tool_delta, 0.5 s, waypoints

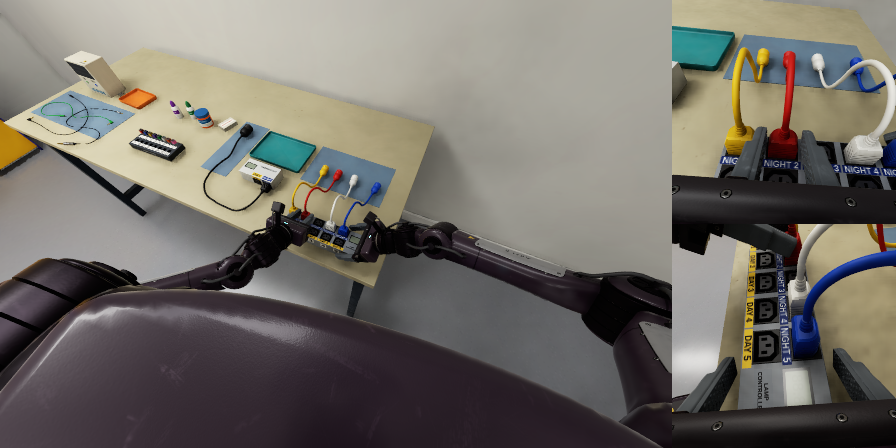R 34 648 322, -69 66 31, 41 0 91, 96. L -98 607 392, 36 50 79, 91 0 -41, 33. Camera 1484, 0 86 51, 100 0 0

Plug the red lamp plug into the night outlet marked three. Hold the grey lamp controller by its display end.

R496499516500500500460 L493500512500500500467
